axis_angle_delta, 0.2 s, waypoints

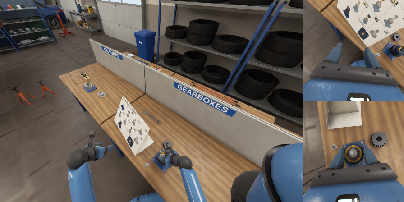R 377 -141 114, 53 34 -78, 55 -84 0, 57. L 429 219 276, 54 -19 -82, -33 -94 0, 68. Base. Camera 110 -14 947, 69 -11 -71, -16 -99 0

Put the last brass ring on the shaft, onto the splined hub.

right position: -0.1 0.2 -0.1; rotation: -0.21 0.83 -0.52 0.5; gripper: 6.8
left position: 0.0 0.0 0.0; rotation: -0.62 0.29 -0.73 0.4
base: 0.1 0.0 0.0
